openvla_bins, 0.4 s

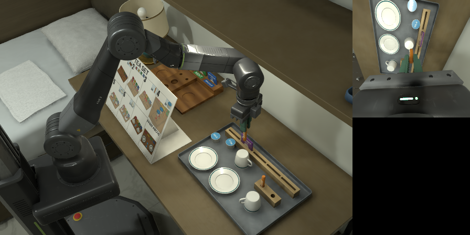R 233 30 1223, 9 69 72, 68 -58 46, 11. Base. Camera 1126, -10 -68 -72

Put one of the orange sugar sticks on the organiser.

98 85 186 128 127 126 1 128 128 128
